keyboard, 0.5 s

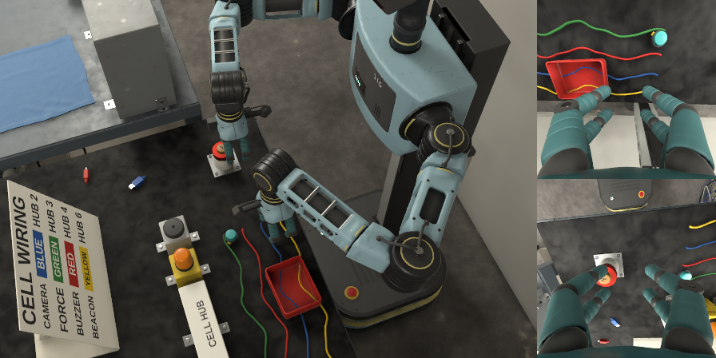R -107 1287 889, 0 100 0, 25 0 -97, 48, tips 19 -32 131, 19 32 131, -19 32 131, -19 -32 131. L -11 1290 684, 0 100 0, -35 0 94, 40, tips 19 28 131, 19 -28 131, -19 -28 131, -19 28 131. Base. Camera 2344, -2 85 53, 100 2 0

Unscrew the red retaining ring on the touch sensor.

R> d1 L> d1 B 21 -39 -0.9
